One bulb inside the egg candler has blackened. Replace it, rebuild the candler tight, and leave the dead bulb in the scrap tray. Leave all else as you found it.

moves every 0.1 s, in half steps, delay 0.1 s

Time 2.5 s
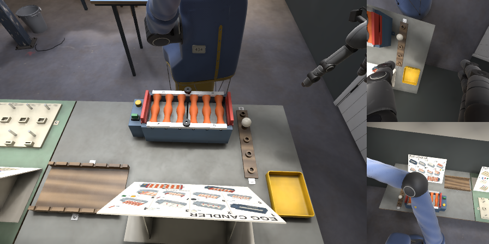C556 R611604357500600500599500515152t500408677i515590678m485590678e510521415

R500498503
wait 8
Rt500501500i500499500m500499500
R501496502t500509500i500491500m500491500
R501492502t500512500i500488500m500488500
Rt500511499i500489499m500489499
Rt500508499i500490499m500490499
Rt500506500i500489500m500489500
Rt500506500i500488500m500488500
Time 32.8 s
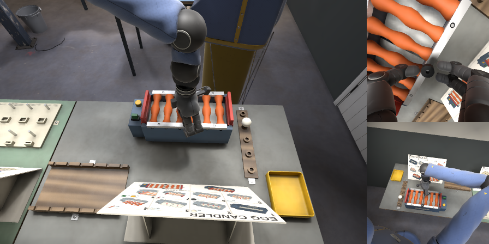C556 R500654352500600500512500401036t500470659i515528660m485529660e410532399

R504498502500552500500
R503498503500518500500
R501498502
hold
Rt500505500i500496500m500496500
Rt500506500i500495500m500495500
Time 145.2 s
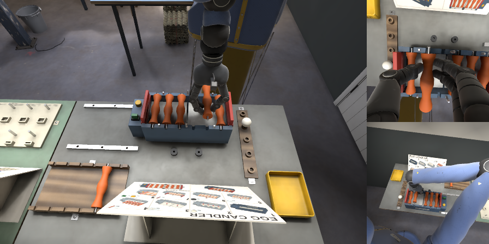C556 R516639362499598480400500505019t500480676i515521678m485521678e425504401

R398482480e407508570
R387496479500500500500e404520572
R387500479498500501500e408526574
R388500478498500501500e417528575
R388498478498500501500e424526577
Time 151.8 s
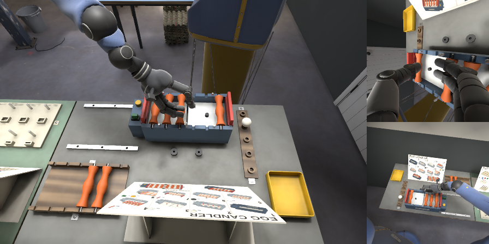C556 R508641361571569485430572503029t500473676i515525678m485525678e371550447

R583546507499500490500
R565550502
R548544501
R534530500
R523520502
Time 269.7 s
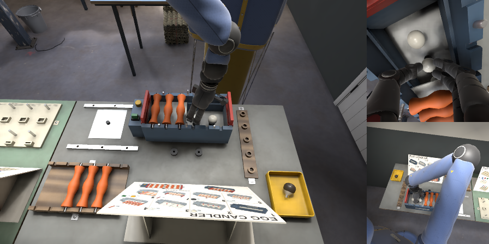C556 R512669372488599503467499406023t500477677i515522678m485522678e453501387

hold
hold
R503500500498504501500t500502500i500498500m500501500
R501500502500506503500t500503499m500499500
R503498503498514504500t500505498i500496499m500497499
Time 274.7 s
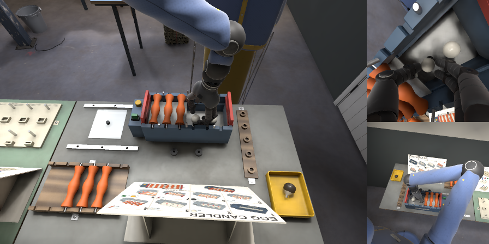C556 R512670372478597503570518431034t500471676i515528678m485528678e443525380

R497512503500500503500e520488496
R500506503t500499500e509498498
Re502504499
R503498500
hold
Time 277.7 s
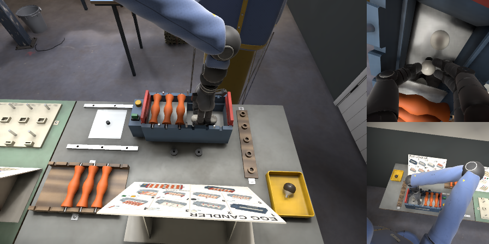C556 R512672372484599503522507403028t500473675i515520677m485526678e437528382

R498500501500502500500t500498500
Rt500498500m500502500
Ri500501500m500502500
Rt500497501m500503500
hold
R500498500
R503488500t500497500m500504500
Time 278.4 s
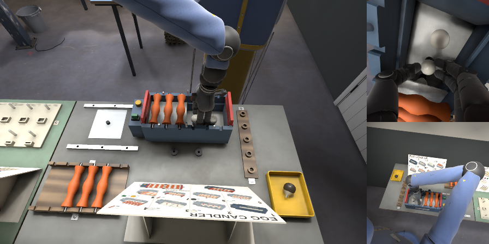C556 R512672372484599504521507402031t500472676i515523677m485527678e436528382

R504472499
R509446498499500498500t500499500m500504500e492462518
R511420498499500496500t500502500i500502500m500501500e482444531
R513404500499500490500t500501500i500504500m500499500e463442545
R511398501497500484500i500505500m500498500e439448561
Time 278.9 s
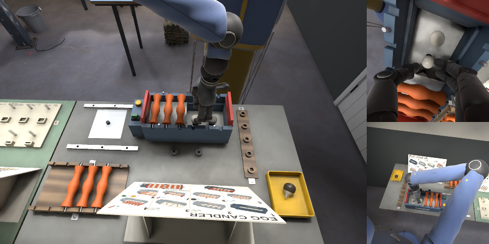C556 R514655372488599502521505402035t500471676i515525677m485531678e433516389

R508406501496500483500i500504501e433458563
R506420500497500484500e442470558
R507444499500500487500t500499501e459484541
R507476499
hold
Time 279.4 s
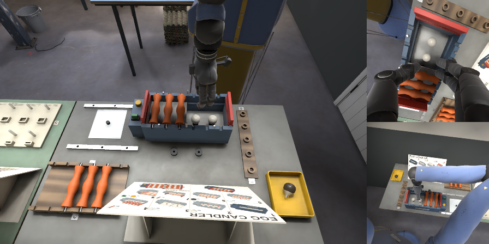C556 R515638371500600500521499402037t500470677i515529678m485529678e421508401

R503500500
hold
hold
hold
R501498502
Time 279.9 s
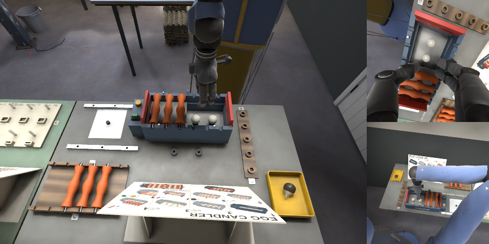C556 R515638371500600500521500402037t500470677i515529678m485529678e421508401

R501498502
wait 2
Rt500497501i500503501m500503501
Rt500482505i500518505m500517505
Rt500465506i500536505m500536505
Rt500450500i500551499m500551499
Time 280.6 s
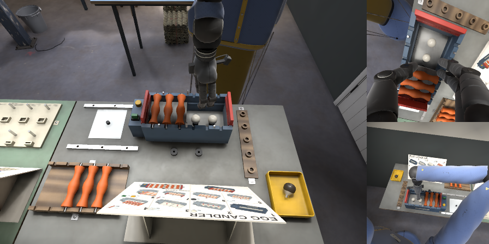C556 R515638371500600500521500402073t500451682i515547683m485547683e421508401

Rt500458495i500539496m500539496
Rt500476494i500526494m500526494
Rt500488496
Rt500494498
Rt500497499m500502500
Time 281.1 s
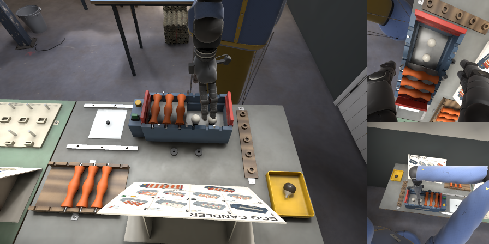C556 R515638371500600500521500402152t500407677i515590678m485590678e421508401

R491498502500490500500t500509500i500491500m500491500
R467498502500472500500t500513500i500488500m500487500
R448498500500456500500t500511500i500488500m500489500
R436498500500446500500t500509499i500489499m500489499e453500543
R432498501498440501500t500507500i500489500m500489500e452496549
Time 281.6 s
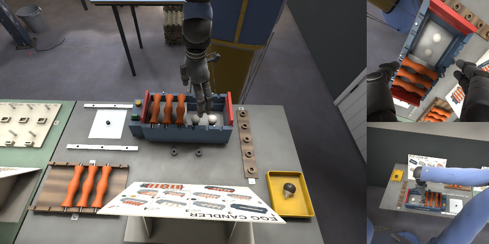C556 R502638371501600500555500416127t500423677i515572678m485573678e412508409

R432498501498440501500t500506500i500488500m500489500e451500550
R432500501501442502500t500506500i500488500m500488500e454502548
R433498499501442502500t500507500i500488500m500488500
R432498501500440503500t500508500i500488500m500488500
R431498499498440501500t500509500i500488500m500488500
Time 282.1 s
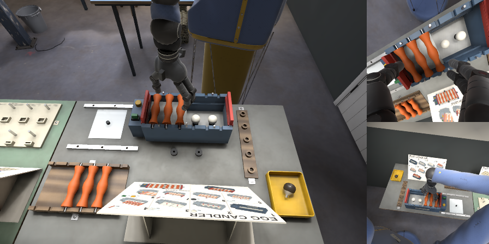C556 R482638371500600500592500460098t500434677i515554678m485555678e400508423

R431498499500442500500t500509500i500488496m500488497e461502552
R432498501500442503500t500509499i500488490m500488491e464502550
R432498501500442503500t500510500i500487483m500487485e464508547
R432498501501440502500t500510500i500488487m500488486e465506549
R432498501498440501500t500512494i500489492m500489491e470506547
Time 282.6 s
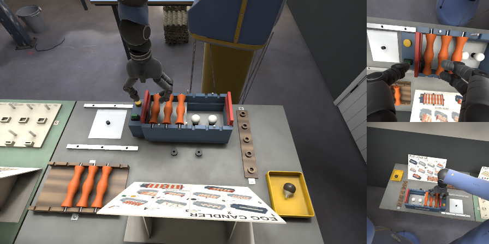C556 R462639371501600500599499516061t500449677i515533661m485533662e389509437

R432498501498442501500t500512489i500490498m500490497e471506546
R432498498500442503500t500512485i500494499m500494499e474504543
R433500499500440503500t500512488i500495500m500494500e476508542
R432504501501438502500t500509493i500497500e472518540
R433510499500436500500t500507497m500497500e462544538
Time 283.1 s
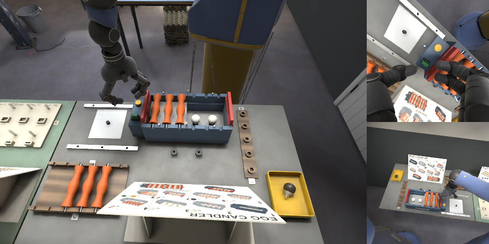C556 R444639371500600500577500563034t500468659i515524660m485524660e382511449

R438522501498432501500t500505499e463548534
R440532501500430503500t500505500i500499500e476534524
R448540500500432503500m500499500e483526514
R456548501498434501500t500506498i500496498m500496498e478544514
R462552501498436501500t500501499i500499499m500499499e474560512
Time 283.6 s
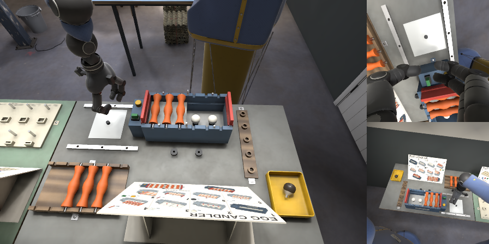C556 R428650371500600500523500597024t500475658i515522660m485522660e375522456

R466560503498438501500t500501500i500501500m500501500
R470562502498440501500i500502501e480556507
R473560502498440501500t500500501e480562507
R473558502498444501500e484552506
R474552501498448501500e484554509
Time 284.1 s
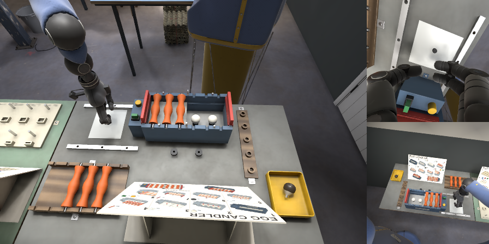C556 R418669371500600500462500592024t500476658i515523660m485522660e370536457

R481542503498458501500e485552510
R487530503498472501500
R493514501498482501500
R498504501
R501500502500498500500
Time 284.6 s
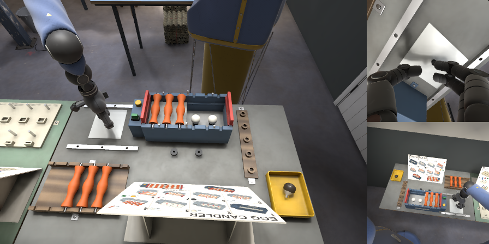C556 R415675371500600500444500583024t500476658i515523660m485522660e368543458

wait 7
R504496502
hold
R503496500
hold
hold
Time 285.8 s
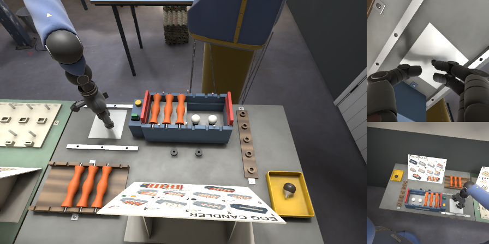C556 R415675371500600500444500583024t500476658i515523660m485522660e368543457

R495500510500498500500
R489500518
R489500518500498500500
R493500514
hold
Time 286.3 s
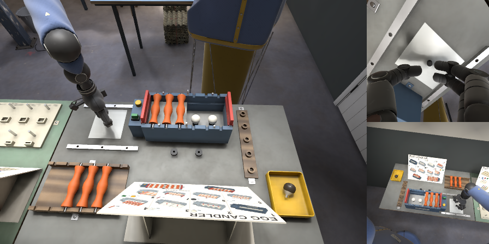C556 R412676375500600500442500582024t500476658i515523660m485522660e367544461

R500498503
hold
hold
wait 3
R504512502
R504530502498498501500
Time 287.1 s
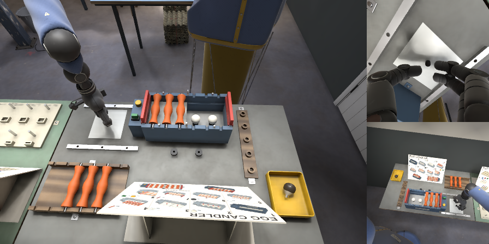C556 R412677375500600500442500582024t500476658i515523660m485522660e367545461

R501538502e496536495
R501534502e494544500
R501526502e494538502
R503516500
R503508500
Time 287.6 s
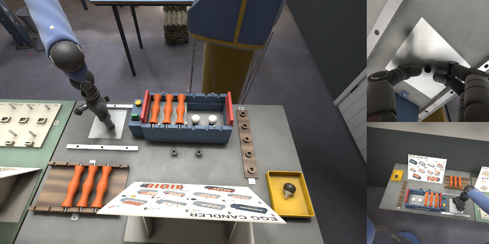C556 R412686375500600500442500581024t500476658i515523660m485522660e366553460

hold
hold
Rt500505500i500496500m500496500
hold
Ri500496501m500496501
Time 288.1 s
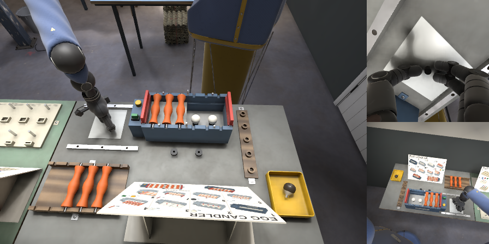C556 R412686375500600500442500581020t500478658i515521660m485521659e366553460

Rt500503501i500496501m500496501
Ri500496501m500496501
Rt500498500i500495500m500495500
Ri500495500m500495500
Ri500495500m500495500
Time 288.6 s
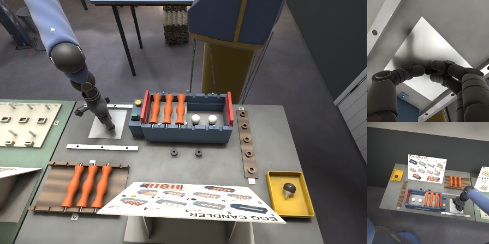C556 R412686375499600500442500581011t500480658i515514660m485513660e366553460

Ri500495500m500496500
Ri500495500m500496500
Rt500501500i500501500m500501500
Rt500504499i500500499m500499499
Rt500506498i500498499m500497499
Rt500507497i500496498m500495498
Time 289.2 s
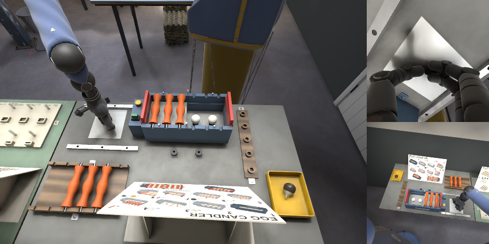C556 R412686375500600500442500581005t500482657i515509659m485509659e366553460

R503490503
R503480503t500506498i500496499m500496499
R503462500
R503444500m500495498
R503422503t500506498i500495498e499468520
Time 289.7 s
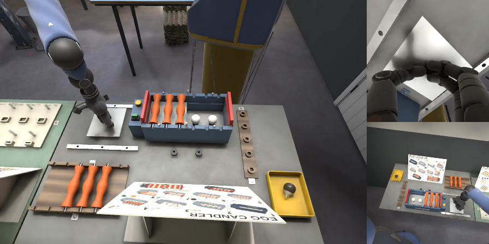C556 R412677375500600499442500581001t500484658i515508659m485508659e366550463

R504400502e501456520
R506384500e501454523
R508378501503498500500e504452517
R530388501503488500500e510452502
R565410499503474500500e517454477
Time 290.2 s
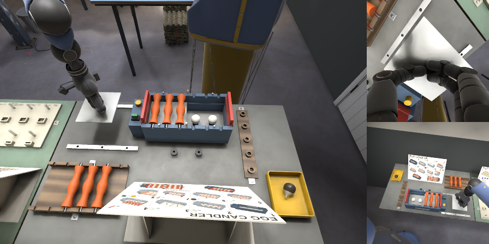C556 R415650375500600499438501579000t500485658i515507659m485508659e367537468

R597440499503462500500e529440454
R614472497503454500500e537440436
R622490498501450502500e538456428
R625498498502450499500e538474425
R623498499502450499500e541480422
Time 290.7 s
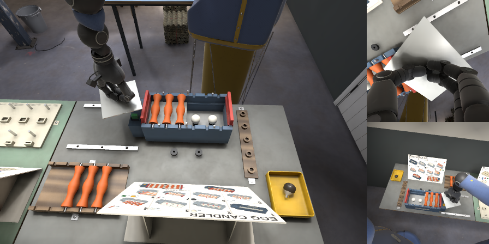C556 R444642374499600500411499546000t500485658i515507659m485508659e377523450

R623498499502450499500e544482420
R623498499500450497500e551482419
R625498498500450497500
R625498498502450499500
R623498499502450499500
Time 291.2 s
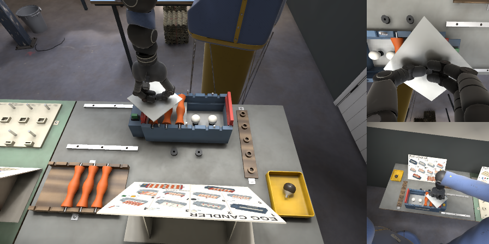C556 R478643373499600500400499500000t500485658i515507659m485508659e393517425

R623498499500450497500e573488419
R623498499500450497500e578486422
R618496499499452498500e579492426
R607498498500458500500e573496434
R589502499502464499500e565498447
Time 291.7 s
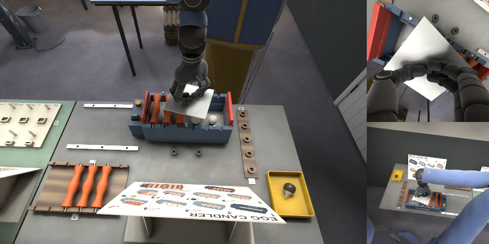C556 R510643372499600500410499456000t500485658i515507659m485508659e417512402

R569510501500472497500
R545516500499482498500
R521520500499492498500
R507516502
R501506502
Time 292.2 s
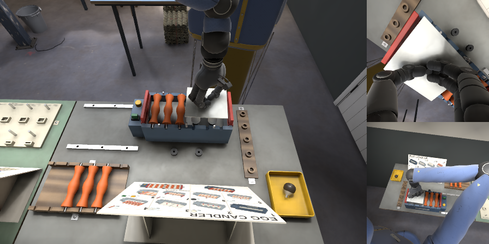C556 R520648372500600500418500443000t500485658i515507659m485508659e426515394

hold
R503498500
hold
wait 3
R504514502498496501500
R506528500498494501500
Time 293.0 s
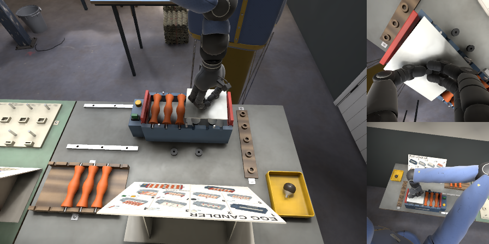C556 R520648371500600499418500443000t500485658i515507659m485508659e426516393

R506530500498496501500
R504522502498498501500
R503510503
R503502503
hold
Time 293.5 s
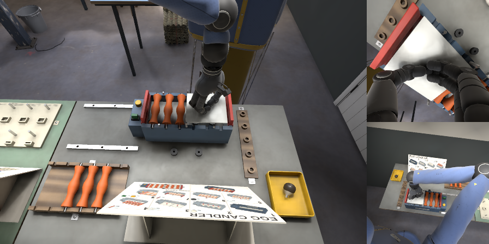C556 R520655371499600499420498441000t500485658i515507659m485508659e427520391

R503498500
hold
hold
hold
R504508502
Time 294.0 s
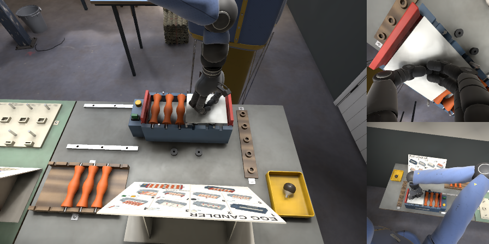C556 R520655371499600499420498441000t500485658i515507659m485508659e427520391

R504520502
R504526502
R503526500e499518493
R503528500
R504526502
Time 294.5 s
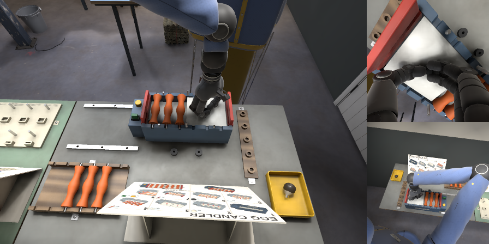C556 R521663371499600499420499441000t500485658i515507659m485508659e428525388

R510522502
R513520502
R510518502
R506516500
R503510500
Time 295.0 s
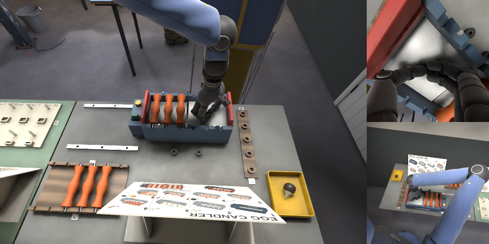C556 R523669371499600499420499441000t500485658i515507659m485508659e430530385

hold
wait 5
R500498500
hold
hold
R504498502
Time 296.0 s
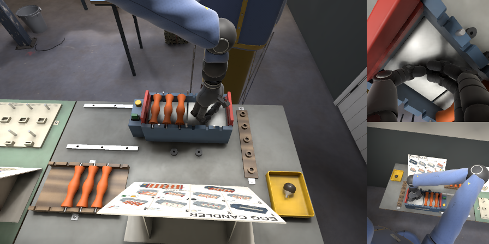C556 R522669371499600499420498441000t500485658i515507659m485508659e430531385

hold
Rt500501498i500502499m500500499
Rt500494500i500512501m500510500
Rt500488502i500518501m500515500
Rt500488502i500517501m500516501
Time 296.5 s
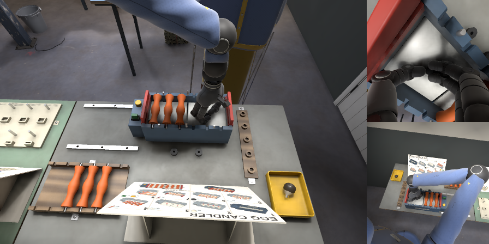C556 R522669371499600499420498441019t500478658i515520660m485519659e430531385

hold
Rt500494501i500504500m500505500
Rm500501500
hold
hold
hold
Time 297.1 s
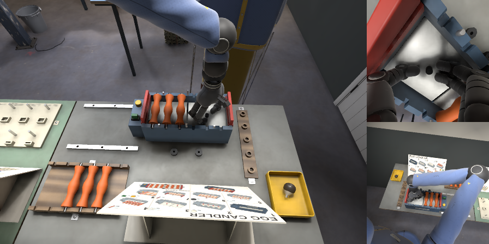C556 R522669371499600499420499441033t500471659i515526660m485526660e430531385

hold
R501496502
R501484502
R503468500t500501500
R504448502
R504432502t500502499e493450522
R503422500e492440528
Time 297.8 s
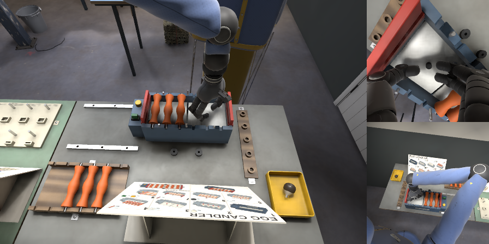C556 R522658371499600498420498441032t500472659i515526660m485526660e429523388

R503420503t500501500
R504426502
R503440500
R503468500
R503490500
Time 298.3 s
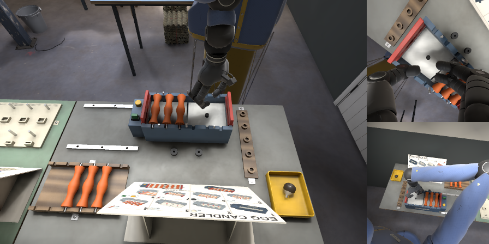C556 R522642371499600498420498441031t500473659i515526660m485526660e428511395

R503498500
hold
hold
Rt500493507i500507507m500507507
Rt500474518i500527518m500527518
Rt500456519i500549518m500549518
